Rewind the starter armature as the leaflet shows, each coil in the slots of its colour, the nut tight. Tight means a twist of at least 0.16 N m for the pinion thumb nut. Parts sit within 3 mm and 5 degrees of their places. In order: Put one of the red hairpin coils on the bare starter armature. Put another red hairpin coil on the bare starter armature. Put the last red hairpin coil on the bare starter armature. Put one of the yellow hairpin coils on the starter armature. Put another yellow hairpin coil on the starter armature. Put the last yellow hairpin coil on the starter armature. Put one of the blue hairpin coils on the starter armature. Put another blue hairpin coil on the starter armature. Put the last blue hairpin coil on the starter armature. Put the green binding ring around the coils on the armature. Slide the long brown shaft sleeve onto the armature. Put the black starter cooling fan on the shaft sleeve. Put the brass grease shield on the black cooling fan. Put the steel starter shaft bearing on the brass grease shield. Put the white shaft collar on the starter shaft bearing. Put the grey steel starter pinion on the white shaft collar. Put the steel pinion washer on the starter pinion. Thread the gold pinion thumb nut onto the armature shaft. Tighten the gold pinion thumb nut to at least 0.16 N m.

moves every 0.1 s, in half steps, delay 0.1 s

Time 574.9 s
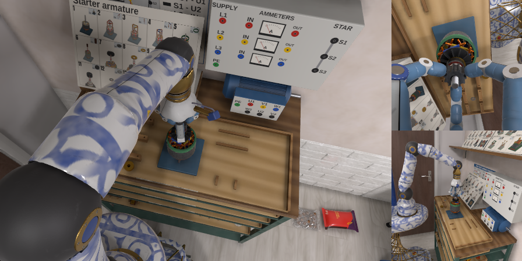C561 R495650335504600500417503444031t500474633i520510633m480510632e466564261

Rt500499500i503502500m497502500
hold
Rt500501500m499502500
hold
Ri500501500
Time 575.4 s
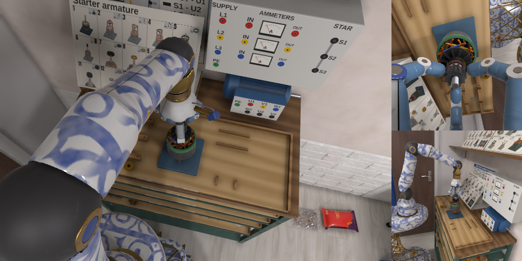C561 R495650335504600500417503444036t500474633i522513633m478513632e466564261

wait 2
R502480499t500496500i504502500m496502501
R498460501t500492503i509505504m491505505
R478448504t500489508i512507510m487508511
R455454510t500485513i513508513m486508513
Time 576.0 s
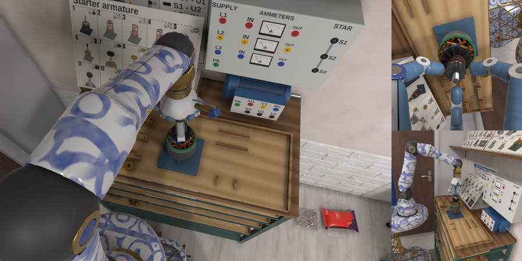C561 R495645335504600501417503444048t500468635i528516635m472516636e465564260

R426486516i510506509
R402522520499506498500i505503504
R394546522502526493500t500497501
R398556521507550488500t500499499
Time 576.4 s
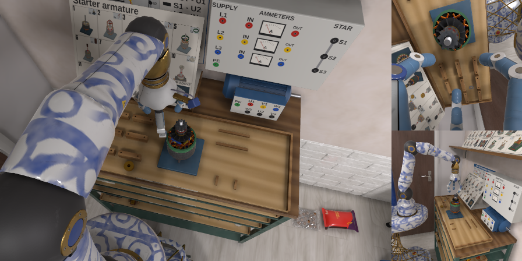C561 R478644338505600501415505447075t500456647i540523646m460523647e461563260

R402564520512570484500t500499500
R404566520516582481500
R408568518520586480500
R412570517524588481500
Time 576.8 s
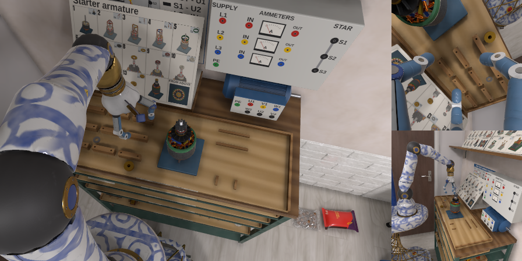C561 R458658343519598503402519496076t500454647i540523646m460523647e457565269

R414572519530588482500
R415576516532586481500
R423576514531572485500
R437574513526558489500
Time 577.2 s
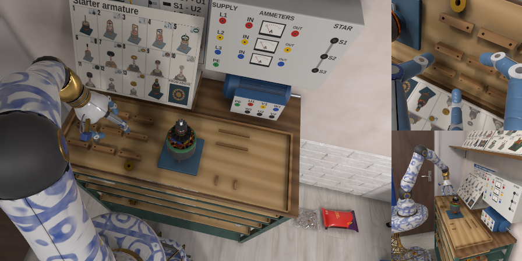C561 R441673347535593505422526557076t500454647i540523646m460523647e447572283

R461560508519538493500
R478544504512522497500
R492522500508510500500
hold
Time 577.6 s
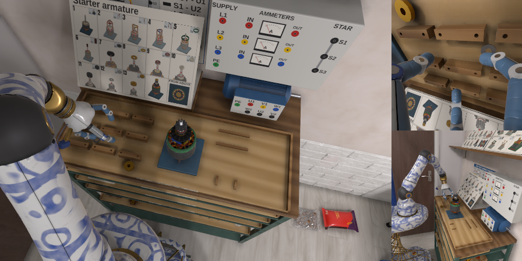C561 R433685349541591507440522577076t500454647i540523646m460523647e440578290

R502498499500500500500
hold
hold
R500500500
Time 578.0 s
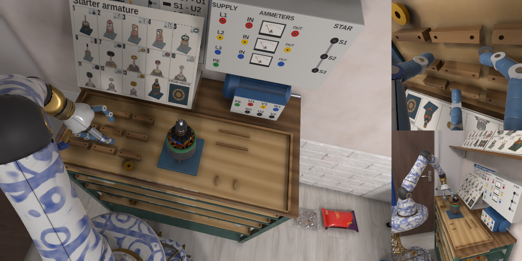C561 R433685349542591507441521578076t500454647i540523646m460523647e440578290

R499504502
R499508504
R499510504
R499510502
R499510502
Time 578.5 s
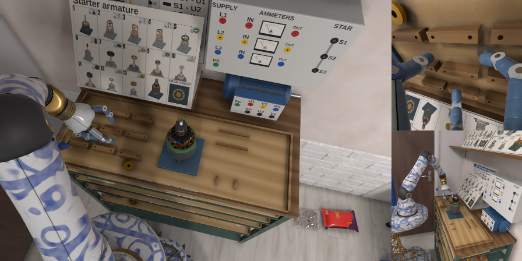C561 R433687349542591507441521578076t500454647i540523646m460523647e440579291

R500510500
R500510500
R500508500
R502498499
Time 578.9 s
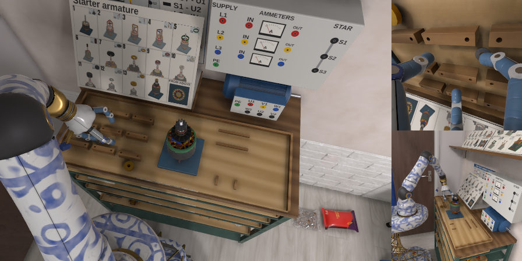C561 R432688350541591507440521578075t500454647i539522646m460523647e439579292

hold
Ri501501501
hold
hold
hold
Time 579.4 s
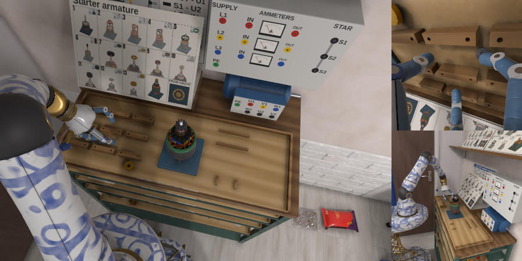C561 R433688349542591507441521578076t500454647i539523647m460523647e439579292

R499500498
R501504496i501500500
R503504495
R509502495
R517502495
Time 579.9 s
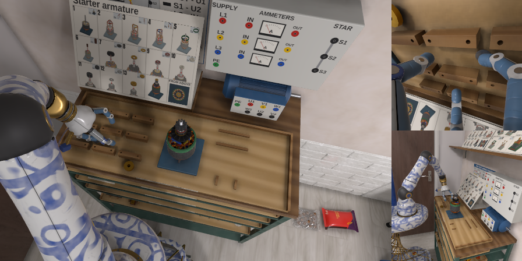C561 R433688349541591507440521578075t500454647i538523646m460523647e440579291

R525502493i503501501
R531502494
R539502492i504500501
R545504490
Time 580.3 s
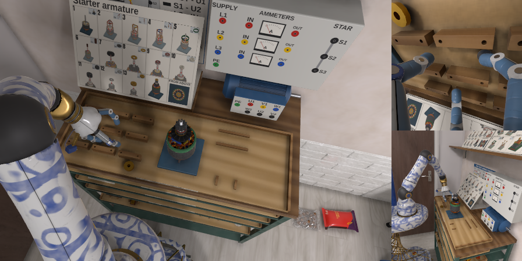C561 R439688347541591507440521578075t500454647i539524646m460523647e442577289

R551504490
R555502489
R559502488i504499501
R559502488
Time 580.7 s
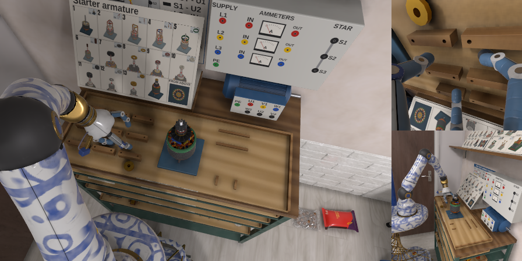C561 R449688345541591507440520578076t500454647i540523646m460523647e446574287

R561504488
R560504486499506498500
R561502482499520498500
R559502482499526498500
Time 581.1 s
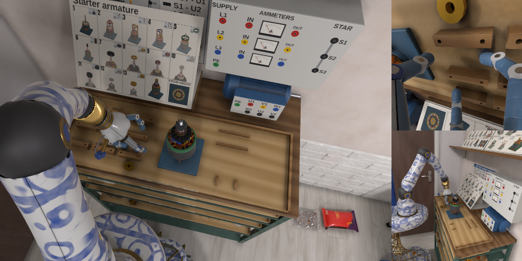C561 R461688342541591505445520581076t500454647i540523647m460523647e450573284

R556502485
R551504488
R545502490
R539502492
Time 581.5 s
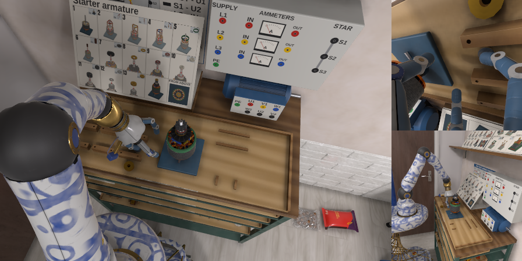C561 R471688339541591502451520585077t500454647i541523647m460523647e454572283

R531504494i501500501
R521504494i501500500
R512502497
hold
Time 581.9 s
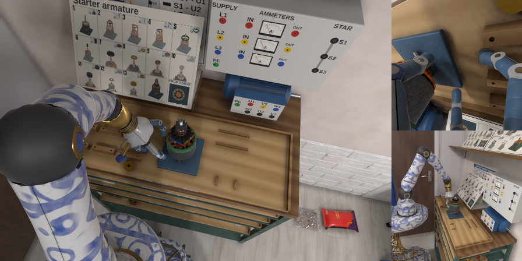C561 R476688338541591502451520585076t500454647i541523646m460523647e455571282

hold
R502502499i501500501
hold
R502498499
R500490500
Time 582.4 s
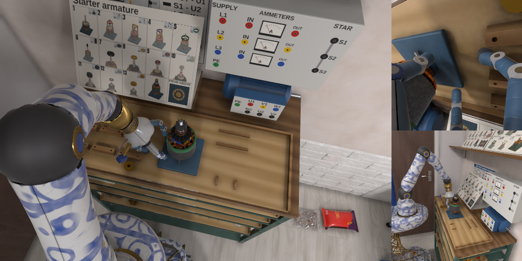C561 R476688338541591502451521585076t500454647i540522647m460523647e455571282

R498482501501502502500i501501500
R494472500500502508500i499500500
R485476500500504516500
R473488499500506525500
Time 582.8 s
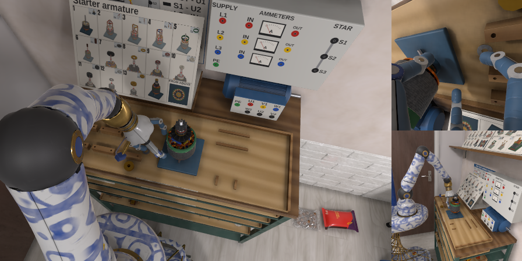C561 R475684338538593502451519585076t500454647i541523647m460523647e456569278

R467508499501506533500t500505496i496498497m505498497
R469524500500508537500t500510491i491495490m509495490
R479534499499508535500t500512488i489494487m511494487
R490536501500506531500t500512490i490495489m510494490
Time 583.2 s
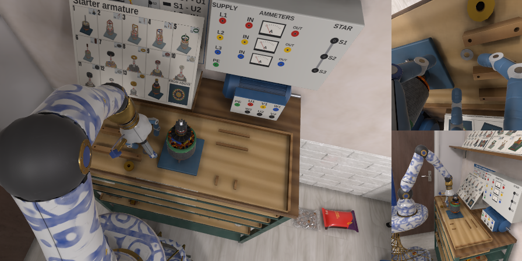C561 R468687338516599500453507588060t500462641i533519641m467519640e461570279

R494532500500504523500t500508494i491495494m509495494
R498524501500502515500i491495498m509495498
R500516500500502508500t500502499i495497499m505497499
Rt500503500i495497500m504497500
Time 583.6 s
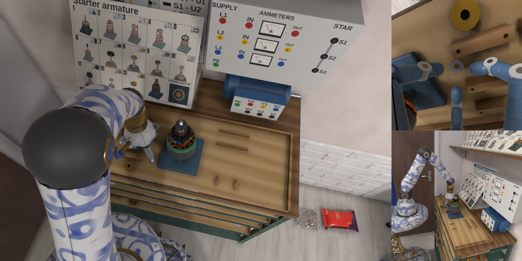C561 R466693338502600500454501589036t500472633i522513633m479512633e465571282

Rt500506500
Rt500503500i499500500m501500500
R500500500t500503499i497498498m503499498
R500502500t500499500i499500500m501500500
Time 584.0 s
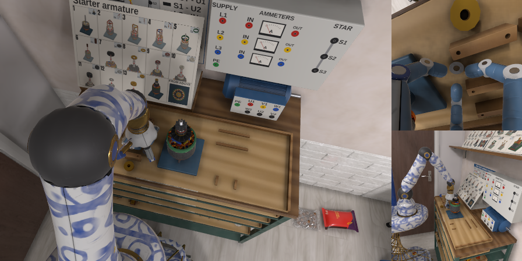C561 R467693338501600500455500589028t500477632i519511632m481511632e465571282

R498506499499500502500t500501499i497498499m503498499
R497510497t500501500i501500501m500500501
R499512498499498502500i499499500m501499500
R499512498501498502500t500501501i501501501m499501501
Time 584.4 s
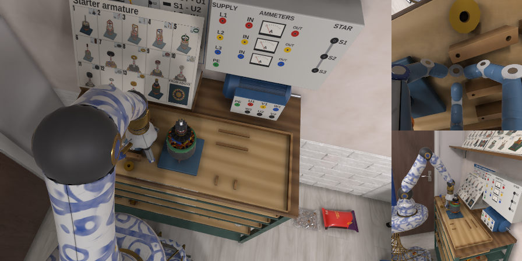C561 R466695337500600499454501589025t500478632i517510632m483510632e466572283

R498510501
R498510499t500501500
R500510500m499500500
R502508499
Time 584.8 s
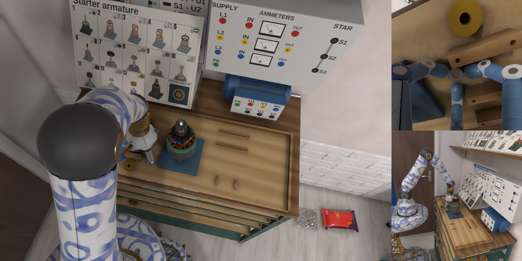C561 R466697337500600500454500589025t500479632i518510633m483510632e466573284

R500500500
hold
hold
Ri501500500
hold
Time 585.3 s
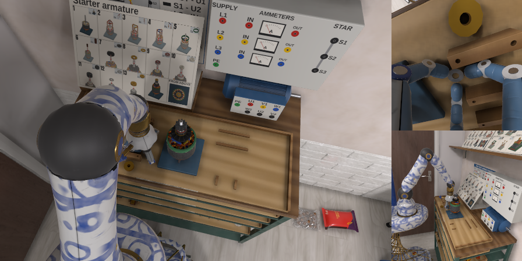C561 R466697337499600500454500589026t500479632i518510632m482510632e466573284

hold
Rt500503500i497498500m502499500
Rt500505500i496498500m504498500
Ri496498500
Rt500504500i496498500m504498500
Rt500503500i496498500m504498500
Rt500500499i498499499m502499499
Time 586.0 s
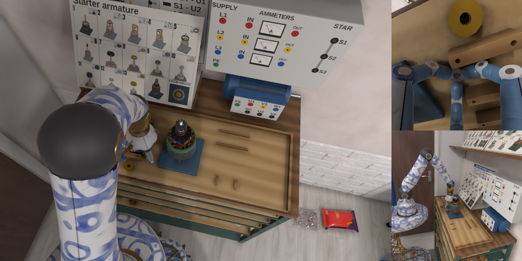C561 R466697337500600500454500589018t500484633i515509633m485509633e466573284

Rt500502498i495497497m504497497
Ri495497496
R502500499
hold
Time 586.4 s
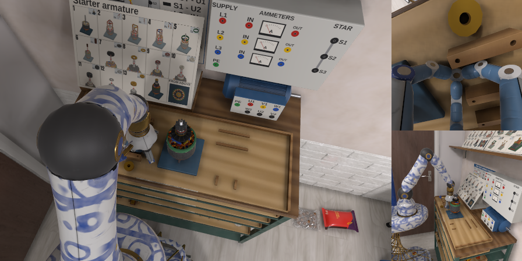C561 R466697337499600500454500589017t500483633i515508633m485508633e466573284

Rm505498497
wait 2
R500476500
R500450500
R503416497
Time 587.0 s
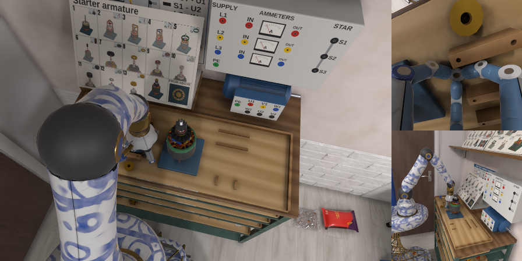C561 R466694338500600500454500589017t500483633i515508633m485508633e466571281

R507394494
R516378490
R523374486
R537376482
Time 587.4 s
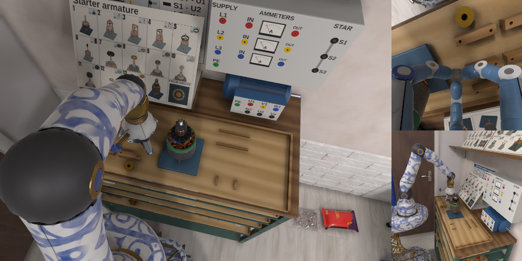C561 R468671336500600501454499589017t500483633i514508633m485508633e462565265

R549378481498500499500
R562386483
R576396490
R586418504
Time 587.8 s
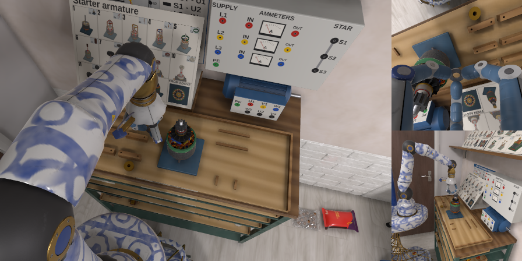C561 R479646332500600501454499589017t500483633i514508633m485508633e460562255

R587444514
R567482517
R539512514
R517516510
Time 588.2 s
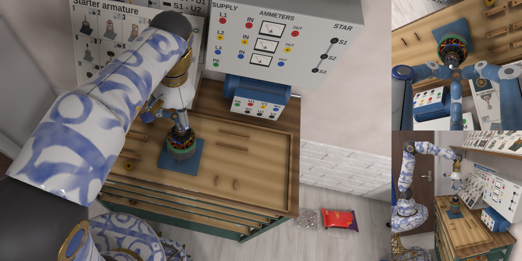C561 R494638334500600500454500589017t500483633i514508633m485508633e465564260

hold
R502500499
hold
R500502500
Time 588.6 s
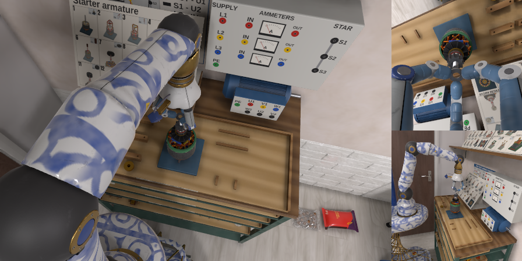C561 R495639335500600500454500589017t500483633i514508633m485508633e465564261

R500506500501500498500
R499508498
R501510498501500498500
R502510499i496497498
